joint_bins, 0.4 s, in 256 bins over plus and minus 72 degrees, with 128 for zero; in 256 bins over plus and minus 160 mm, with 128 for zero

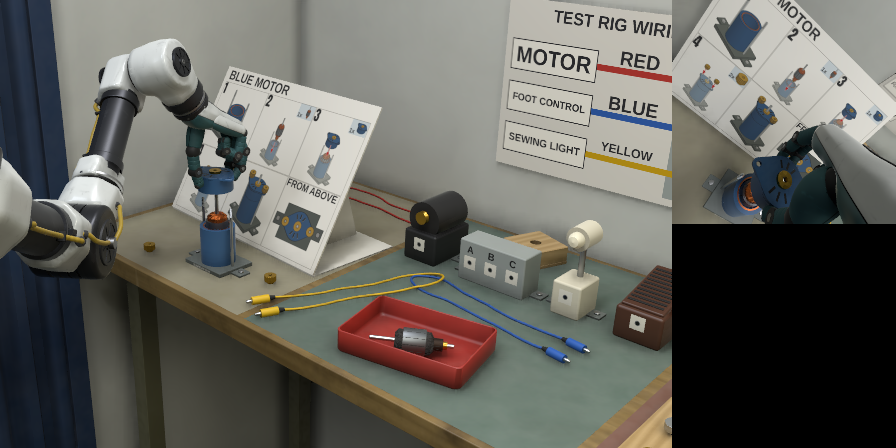R joints 56 0 73 -22 -95 30, 647 -297 1020, 0 0 -100, 78 -62 0, 52, tips 15 13 124, 24 80 125, 6 79 125, -10 43 56, -22 42 51. Torso joints 329. Base. Camera -664 -590 1477, 92 7 -38, 8 -100 2

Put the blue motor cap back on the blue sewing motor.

123 128 127 128 133 130 97 128 128 128 128 128 128 128 128 128 128 128 128 128 128 128 128 128 128 128
